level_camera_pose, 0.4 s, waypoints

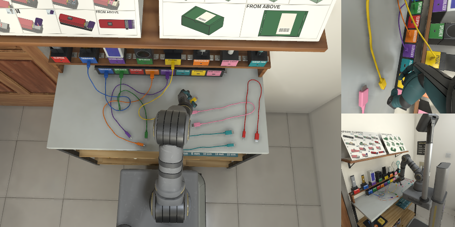R 91 1103 407, 62 71 34, -49 0 87, 16, tips 14 20 90, 14 59 91, 6 37 62. Base. Camera 1145, 0 96 29, 100 0 0
R523776352562571534451500587016t500500500i500500500m500500500 B500500500

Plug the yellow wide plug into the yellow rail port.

R524780353559570540444500583016t500499500i499501500
